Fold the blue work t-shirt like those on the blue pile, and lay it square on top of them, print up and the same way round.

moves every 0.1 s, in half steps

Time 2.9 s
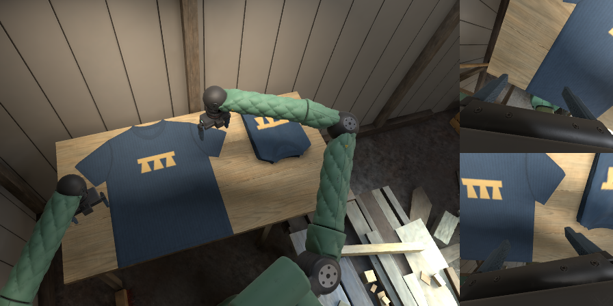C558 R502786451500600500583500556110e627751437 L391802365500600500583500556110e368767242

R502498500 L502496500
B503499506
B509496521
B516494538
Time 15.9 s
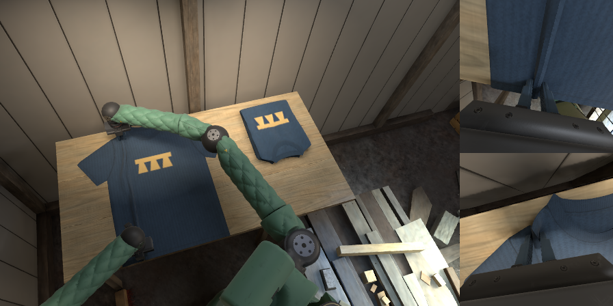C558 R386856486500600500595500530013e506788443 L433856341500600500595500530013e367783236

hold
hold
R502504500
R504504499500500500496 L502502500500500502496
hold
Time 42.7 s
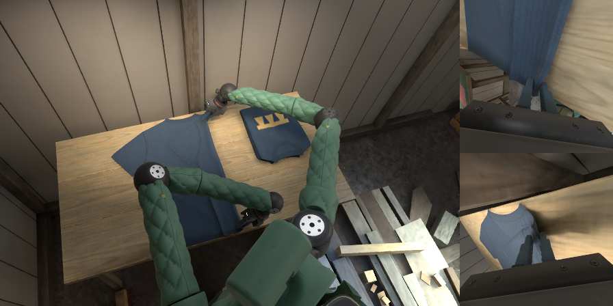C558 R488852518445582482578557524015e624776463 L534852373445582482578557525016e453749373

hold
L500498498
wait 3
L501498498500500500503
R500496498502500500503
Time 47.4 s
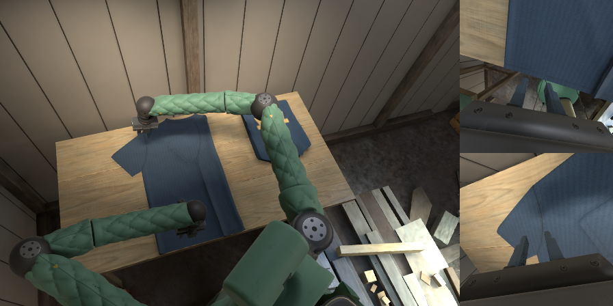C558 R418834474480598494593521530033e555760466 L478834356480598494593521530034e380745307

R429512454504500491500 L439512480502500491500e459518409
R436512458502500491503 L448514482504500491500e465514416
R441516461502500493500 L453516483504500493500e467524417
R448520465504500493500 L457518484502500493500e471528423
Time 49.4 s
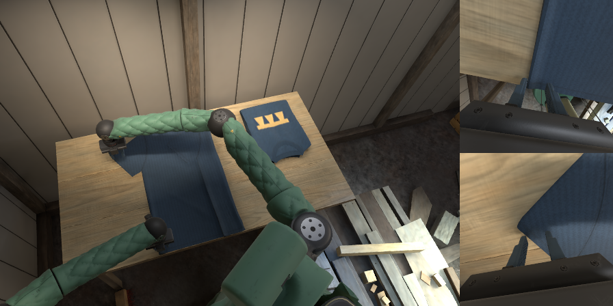C558 R388850456500600500595500530036e513766448 L452850348499600500595501530037e366759265

R504496501
L504498501
R504498501
hold
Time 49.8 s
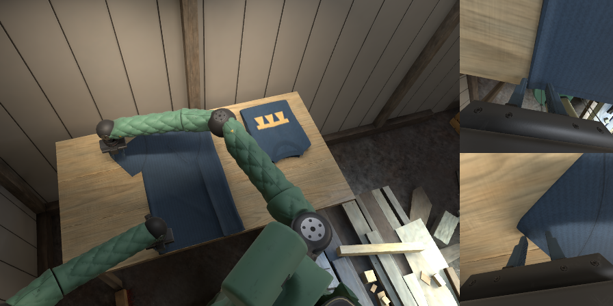C558 R388850456500600500595500530036e513766449 L452850348499600500595501530037e366759265

hold
hold
R504498501500500500505 L504498501500500500505
R504502501 L507504502
R505504503 L507508502
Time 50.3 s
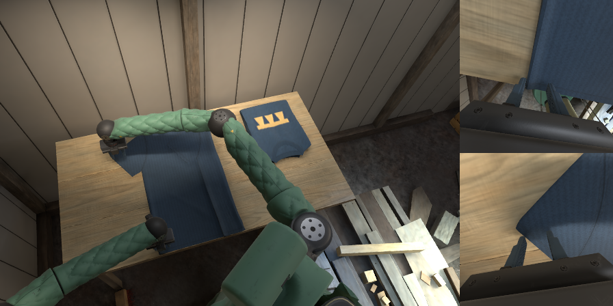C558 R389851456500600500595500530041e513766449 L453851349500600500595500530042e366760265

R505506503 L507508502501498498500
R503506503 L509506502
R503506503502500500500 L509508502
R504504501 L507508502
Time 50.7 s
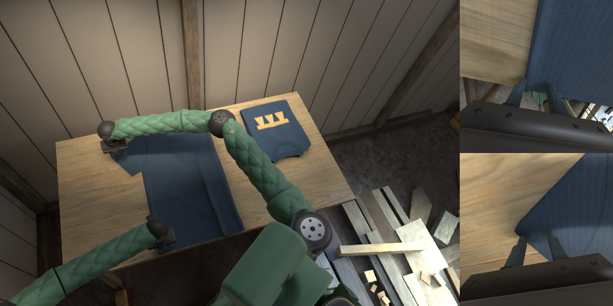C558 R389853457500600501595500530041e513767448 L454853349501600500595499531042e366762266

R504506501 L504506501
R504506501 L504506499e501502506
R502504500 L504506499
R502504500 L502506500
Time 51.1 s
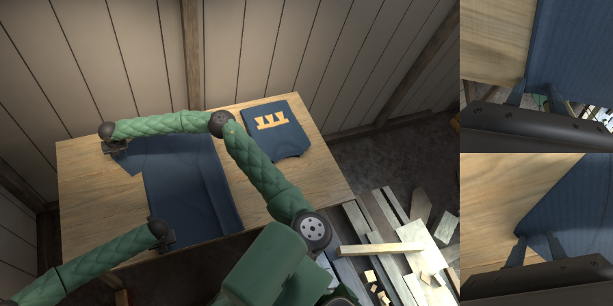C558 R389855457500600501595500530041e513768448 L454855349501600500595499531042e367762267

R504506499 L502506500
R504506499 L502506500
R502506500 L504504501
R502506500 L504504501
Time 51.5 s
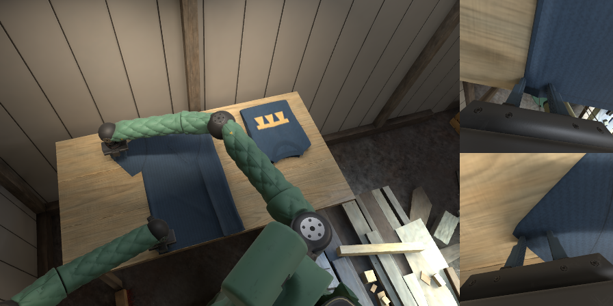C558 R389856457500600501595500530041e512769448 L454856349501600500595499531042e367763267

R504496499 L502498500
hold
hold
hold
hold
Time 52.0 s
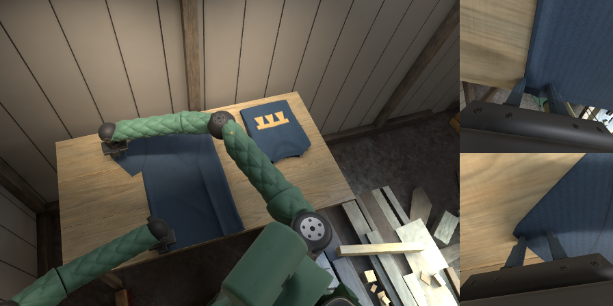C558 R389856457500600501595500530041e513769448 L454856349501600500595499531042e367764267

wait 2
R502500501
L502500501
R504500499 L502502501
R504502499
L502502500
R504504501500500500496 L502502500500500500496
L504502501
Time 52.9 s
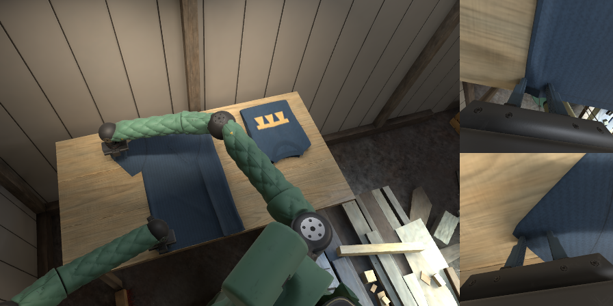C558 R389856457500600501595500530041e513769448 L454856349501600500595499531038e367764267

R506502501500500498492 L506502501500500502495
R509502502 L506502501
R509504502500500500497 L507502502498500500496
R509502502 L509502502
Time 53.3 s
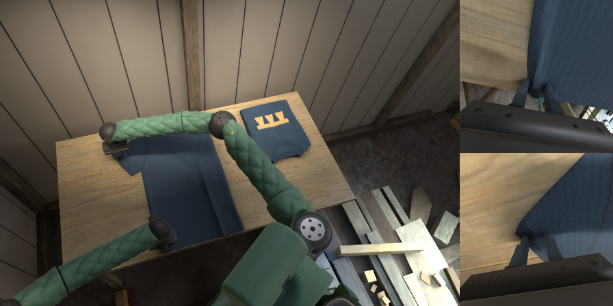C558 R390856457500600500595500530031e513770448 L455856350501600500595499531030e367764268

R509502502500500500495 L508502500500500500496
R508502500 L506502501
R508502500500500498497 L506502501500500500497
L509502502
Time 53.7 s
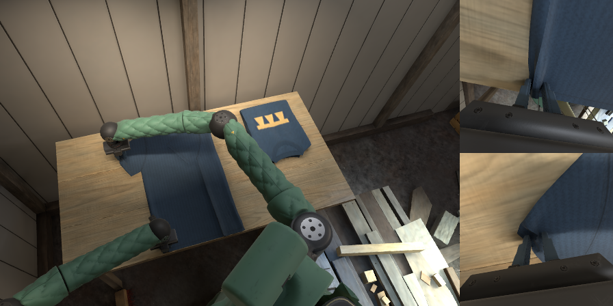C558 R391856458500600500595500530023e514769449 L456856350501600500595499531023e367764269

R508502500500500500496 L509502502500500500496
R509504502
R509502502500500500496 L508502500500500502496
R509502502 L508502500
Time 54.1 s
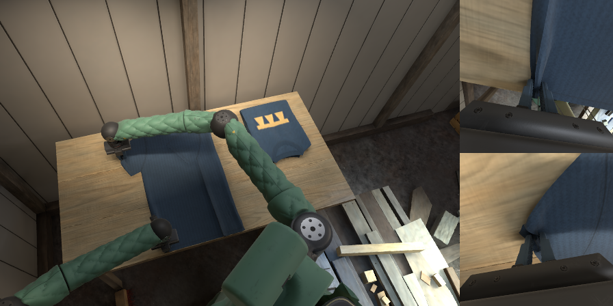C558 R392856458500600500595500530015e515769450 L457856350500600501595499531015e367764270

R509504502501500498496 L508502500498500500497
R509502502 L509502502
R509502502500500500497 L507502502500500500497
L506502501
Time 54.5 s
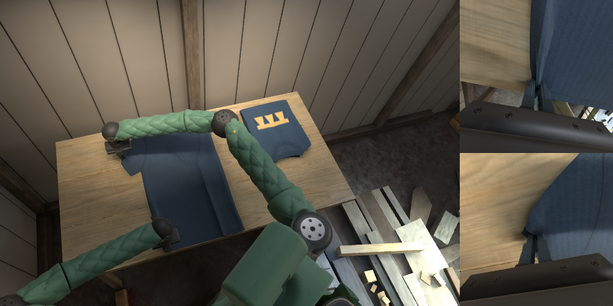C558 R392856458500600500595500530008e516769450 L458856350501600500595499531008e367764272

R509504502500500500495 L506502501500500500495
R509504502 L508504500
R509502502 L508502500
hold
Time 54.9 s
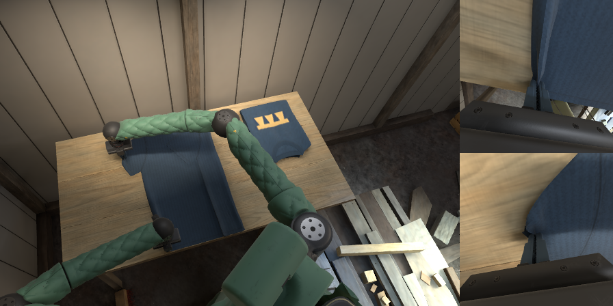C558 R393856459500600500595500531003e517769451 L459856351501600500595499531004e367765272

hold
R504504499 L504504499
hold
R506502499
L504502499
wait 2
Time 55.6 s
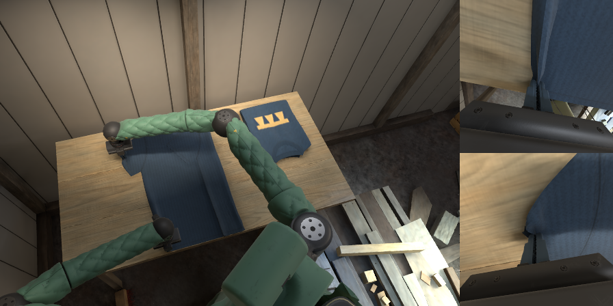C558 R393856459500600500595500531003e517769451 L459856351501600500595499531004e368765272

R506496501 L504500499499500502500
R509488502499500502500 L504496499497500505500
R511478503 L506492501
R513472503497500505500 L508490500499502504500
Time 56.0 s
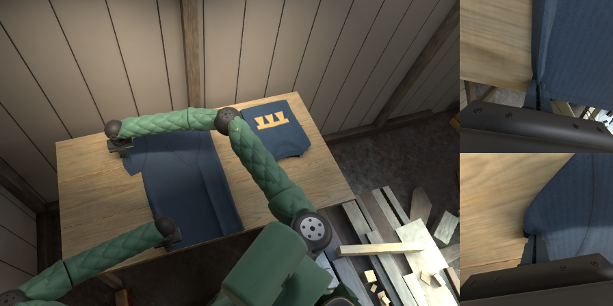C558 R395854459499600500595501530003e519768452 L459856351499600499595502531004e368764274

R513470501 L506488501499502506500
R515468503499500504500 L506486501499500506500
R515466503499500506500 L506486501497500505500
R518466506498500507500 L506486501497500505500
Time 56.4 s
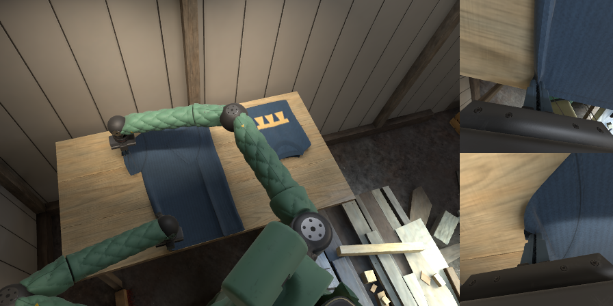C558 R398847460495600499595506531003e525765455 L460853351494600498595506530004e369762278

R520466505497500505500 L507486502498500507500
R522466505497500505500 L509484502498500507500
R522464505498500507500 L508484500498500507500
R524462506498500507500 L508484500498500507500
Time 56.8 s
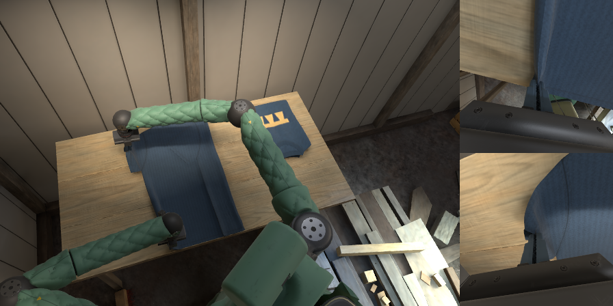C558 R402840461490599497595510531003e532762458 L461850352489599496595511530004e370759283

R527462508498500507500 L511484502498500507500
R529462507498500507500 L511484502498500509500
R531462507498500509500 L511484502498500509500
R533462508496500509500 L511484502498500507500
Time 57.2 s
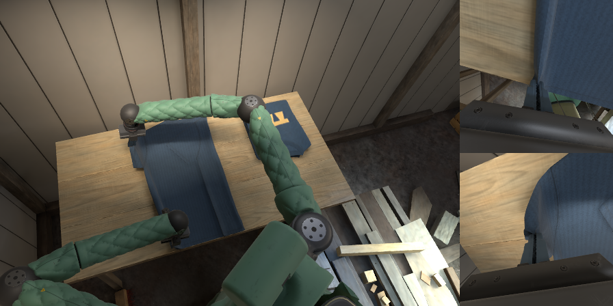C558 R408832464484599495594516530003e542760462 L463847352484599495594517530004e372756289

R535464510496500507500 L511482502498500507500
R537464509498500507500 L513484501498500509500
R537464509498500509500e535496510 L513486501498500509500
R540466511498500509500e539496509 L513486501498500509500e511484530
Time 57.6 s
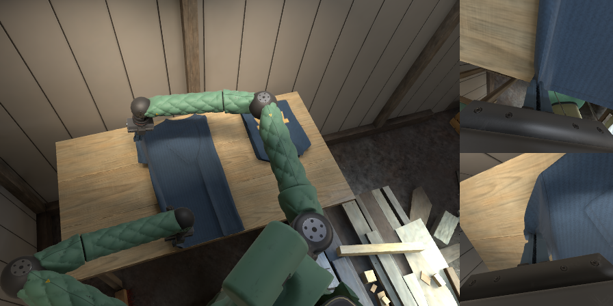C558 R416825466478597493593523530003e553757465 L466844353478597493593523529004e375753296

R540470511498500507500 L513486501498500509500
R542472510496500509500 L513486501496500509500
R542474510496500509500 L515488501496500509500
R544478510498500507500 L515490503498500509500
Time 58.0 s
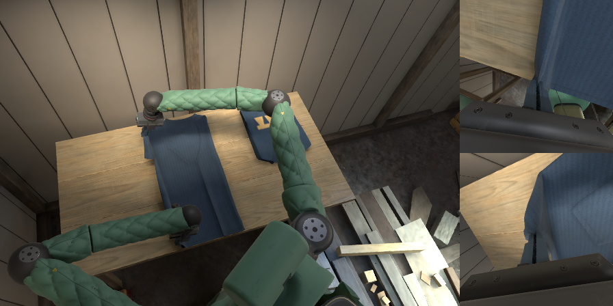C558 R426820469472596491591529529003e566757468 L469841354471595491591530529004e378750304

R544480510498500509500 L513490503498500509500
R546482511496500509500 L513492501498500509500
R546492511496500509500 L515494501498500509500
R544502512498500509500 L515498501496500509500
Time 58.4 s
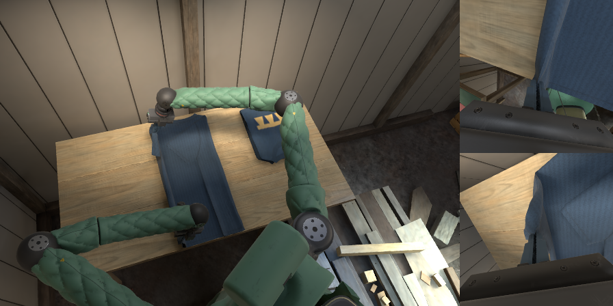C558 R434818472467594489589535529003e579758469 L471840355466594489589535528004e382748311

R544508512498500509500 L513502501496500509500
R544508512498500509500e541514500 L513502501498500509500
R544512510498500509500 L513502501498500509500
R541514508496500509500 L513504501498500509500
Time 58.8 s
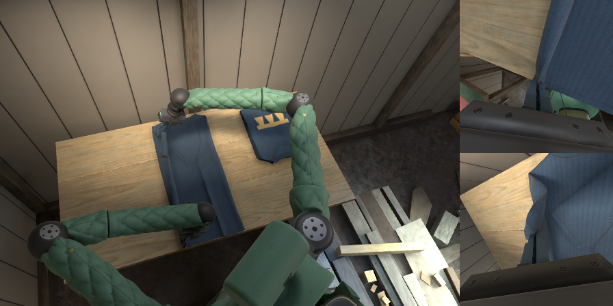C558 R445821476460591487586542528003e592761469 L475841356459590487586543527004e387748319

R541518508496500509500 L513506501498500509500
R540520511498500507500 L513506501498500509500
R537522509498500507500 L513506501498500509500
R535524508498500509500 L513508501498500507500
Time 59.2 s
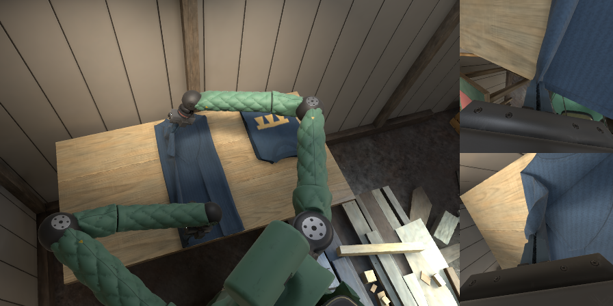C558 R454826478455588485584548527003e603765468 L477843357454587485583549526004e392748327

R535524508498500509500 L510508500498500507500
R533526508498500507500 L510508500498500509500
R531526507498500507500 L510508500498500509500e524490531
R528526505498500509500 L508508500498500507500e530478532
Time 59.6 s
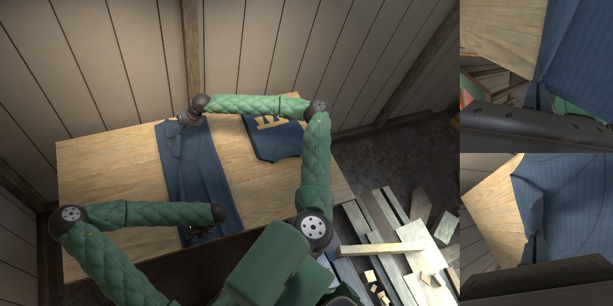C558 R461833481450585483581553526003e611769467 L479846357449584484580554525004e397748333

R528526505498500509500 L508508500498500507500e528474530
R524526504498500507500 L508510498498500507500e530482530
R520526505498500507500 L506508499498500507500e525492525
R519526503499500506500 L504508499498500507500
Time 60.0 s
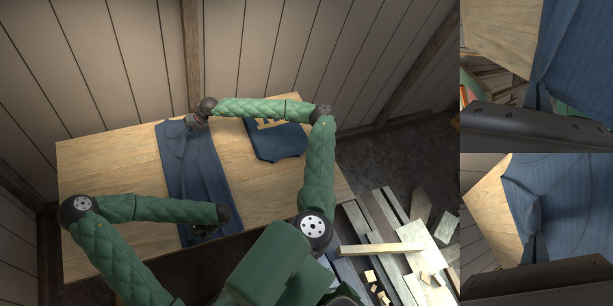C558 R466840482445581482578558525003e618772465 L481848358444581482578558524004e404744340

R517524502499500504500 L504506499499500506500
R517522502499500504500 L506506499499498504500
R515522501499500506500 L506508499499500504500
R513520501499500506500 L506508499497500505500
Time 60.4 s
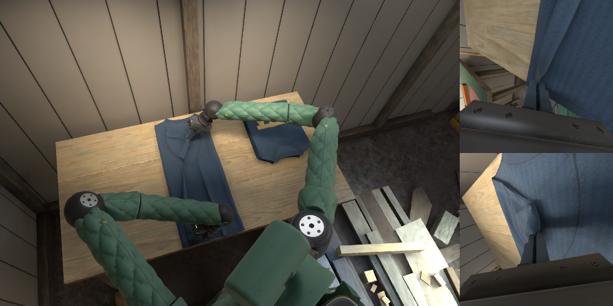C558 R469845483442579481575561525003e622775464 L482850358441579481575562524004e407745343

R511518502497500505500 L504506499499500504500
R511518502 L501504498499500504500
R508514500499502504500 L501504498499500504500
R506510499e494504501 L503504497
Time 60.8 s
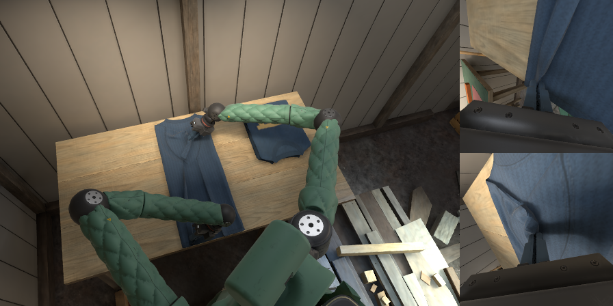C558 R472850484439577480574564523003e624777463 L482852358439577480573564523004e410746346

R505506497500500502500e490504502 L503502497500500502500
R501498498
L500496498
hold
hold
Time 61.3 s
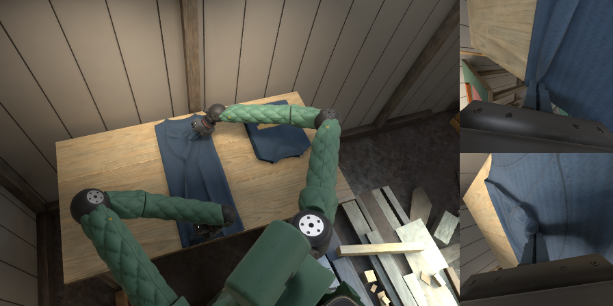C558 R472850484439577480573564523003e624777463 L483852358439577480573564523004e410747346

hold
R499496494
R497496495 L499498496
hold
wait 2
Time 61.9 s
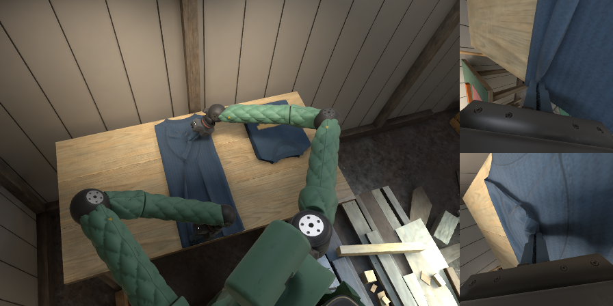C558 R471850484439577480573564523003e624777463 L482852358439577480573564523004e410747346

hold
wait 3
R501496498 L503498497
R503496497
R506496499 L504498499
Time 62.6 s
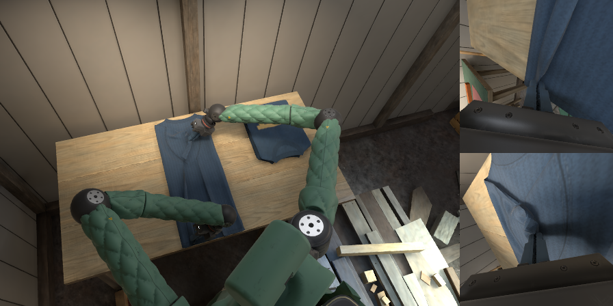C558 R472850484439577480573564523003e624777463 L483852358439577480573564523004e410747346

R504496499500500500513 L504498499500500500512
R501496498
L501498498
hold
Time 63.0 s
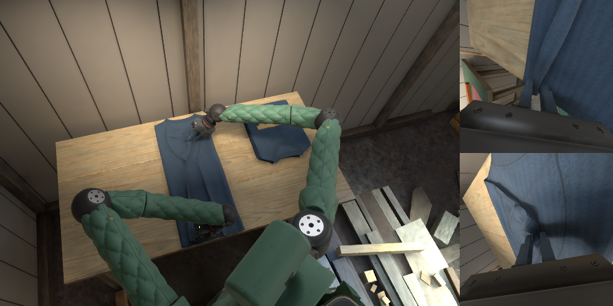C558 R472850484439577480573564523016e625777463 L483852358439577480573564523016e411747347

R501496496500500500506 L501498498500500500506
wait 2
R500496498
hold
R502494500 L501494498
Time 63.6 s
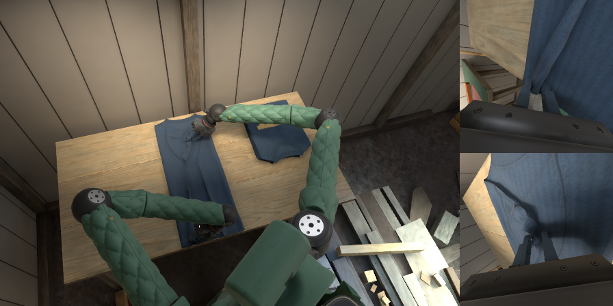C558 R472850484439577480573564523022e625777463 L484852358439576480573564523022e411747347

R506490499500500500503 L506490499500500500503
R510486500500500500503 L511488502e513482509
R513484501500500500503 L513486501e522470513
R515482503 L515484503e524468515
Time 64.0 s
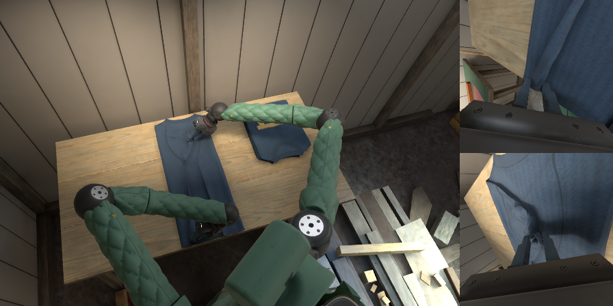C558 R475848485439577480573564523025e627776462 L486850359439576480573565523025e414743349

R515480503 L515482503e524470513
R517478504 L517480504e517478510
R519476503 L519478503e515490509
R522470505 L524474504
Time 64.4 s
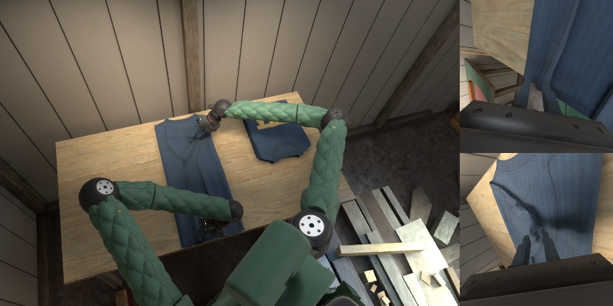C558 R479844486439577480573564523025e630775461 L490845360439576480573564523025e418738351

R526468504 L526472504
R528468505 L528470505
R528468505 L531468507
R529468507 L529470507
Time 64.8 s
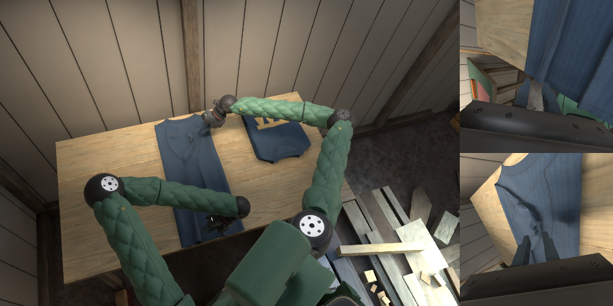C558 R485837488439577480573564523025e636773459 L496839362439577480573564523025e422735354

R524472506 L522474505
R513484501 L513484501
hold
R499496496
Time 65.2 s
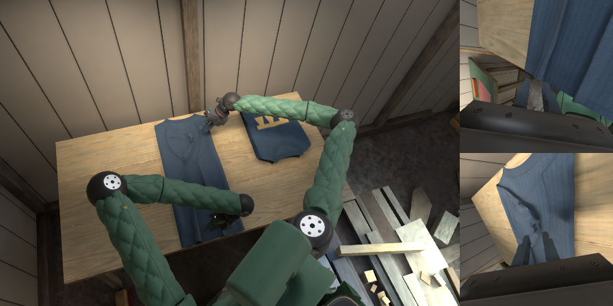C558 R488835489439577480573564523025e639772458 L499837363439576480573564523025e424733355

L500498498
R500496498500500500503 L501498498500500500504
R497496497500506498500 L499498496500504498500
R493494496499512496506 L497498497499508496507
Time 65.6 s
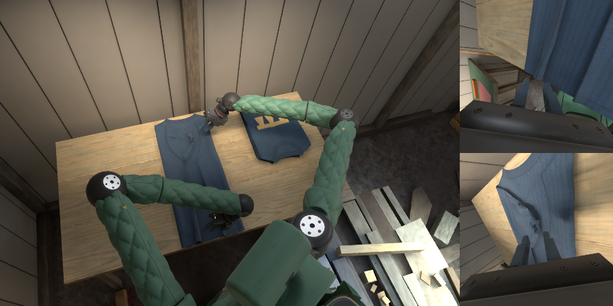C558 R487835489439577481574564521028e639772458 L499837363439577481574564522029e424733354

R488494495497514495500 L495498497499510496500
R486494493496516493503 L493500498499510496504
R484496494496520491500 L493500496497512495500
R484496494496522491500 L493500496497514495505
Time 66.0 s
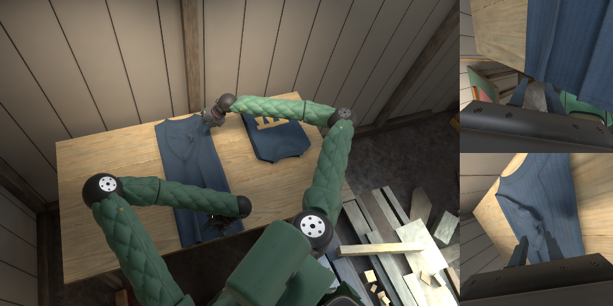C558 R484835488442580487580559508034e636771459 L497837363440579485578561513041e422733353

R482496492494524491500e474494511 L493500496496514493500
R481494490494526491505e470492511 L493500496496514493500
R479496489493526489500e466492514 L493500496496516493500
R477500489493528489503 L493500496496518493500
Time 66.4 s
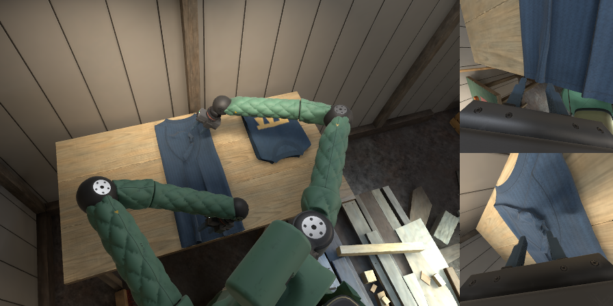C558 R479835487446584494584553489042e632768461 L495838362443582489582557502041e418733350

R475496490493530489500 L491498496496518491500
R476496487493530487503 L491498498498518490500e475496483
R476500485493532487500e452500514 L492502494496520491500
R476502487493532487503e448506515 L492500494496522491500
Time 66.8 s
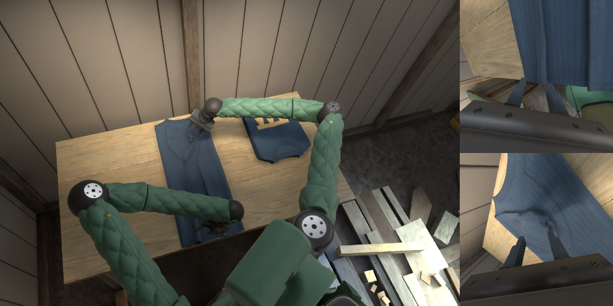C558 R474835485453588501583544466048e624767463 L493838362448585494585551488041e414732346

R476508487493532487500e446500515 L491502496496520491500
R474502486493532487500 L489502497496520491500
R474500486493534487500 L489498497496522491500
R478508485492534485505 L490500494496522491500
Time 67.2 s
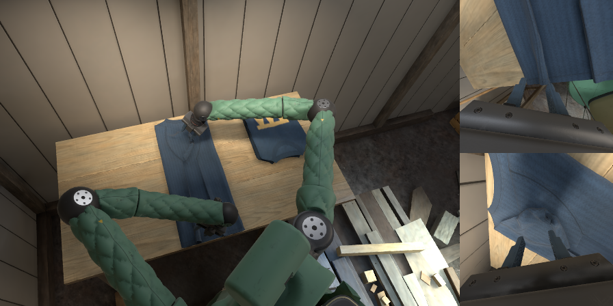C558 R468837482463593506575533443053e614766466 L491839362454589499585544472041e408733341

R480508484492532485500 L492500494495522489500
R480508486491532488503 L490500494495522489500
R480508486491534488500 L490502494495522489500
R482510486493532487503 L490502494496522491500
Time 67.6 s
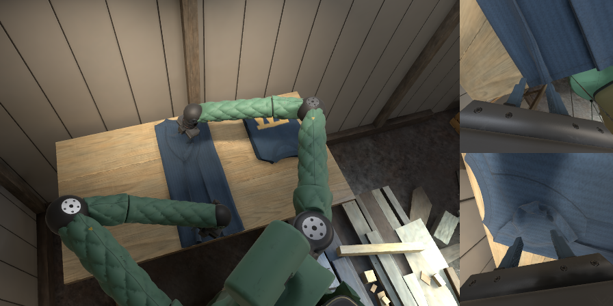C558 R464839480473596507563523426056e604765468 L489839361461592503583537458041e401733334

R485512487493532487500 L490500494496524491500
R487512489493530487500 L490500494495524489500
R489514488493530487500e448500505 L490500494493522489500
R491514490493530489500 L490500494493522489500
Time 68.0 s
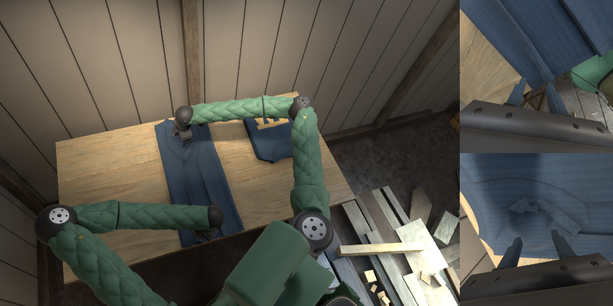C558 R461844478485599506543512410059e595765469 L486840360470595505576527440041e395734327

R492514492493528489500 L490500494495522489500
R494514493495524489500 L492500494496522491500
R496514491496522491500 L492500494496522491500e475502467
R498514492494522491500 L492500494496522491500
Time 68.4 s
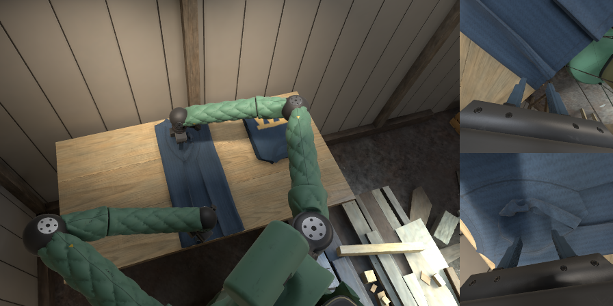C558 R460847476494600504526505404059e588766469 L484841359478597506566519428041e390734320

R501512496494520493500 L490500494496520491500
R499512496496518493500 L492500494495520489500
R499510496496516493500 L492498494496520491500
R501510496497514495500 L492500494496520491500
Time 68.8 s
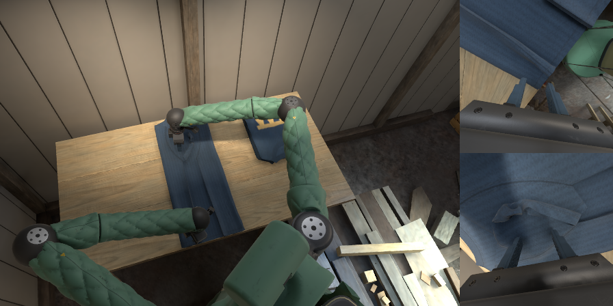C558 R459851476499600500513501401059e584767469 L483841359486599505555512417041e386735312

R508510498 L492500494496518491500
R512510499 L492498494496518493500
R518504498 L492498494496516493500
R522498499 L494500493496516493500
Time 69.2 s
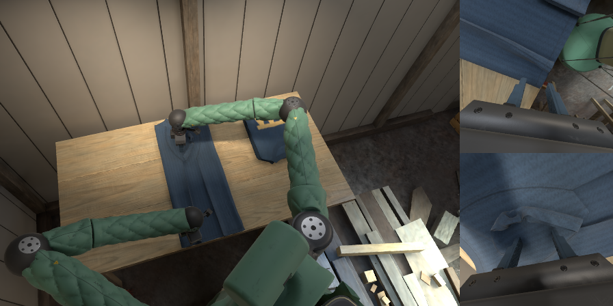C558 R463853476500600500511500401059e586768469 L481841358493600503544506411041e382736306

R523496501 L494500493496514493500
R523496501 L495498495499514494500
R522498499 L495498495499512494500
R523498501 L495500495497510495500
